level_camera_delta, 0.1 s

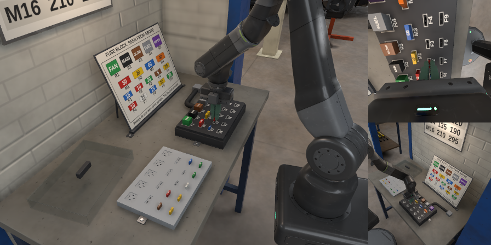R 113 602 895, 0 100 0, 90 0 -44, 4. Base. Camera 653, 0 58 82, 100 1 0

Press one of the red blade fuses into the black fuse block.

R499508500500500500496 B500500500
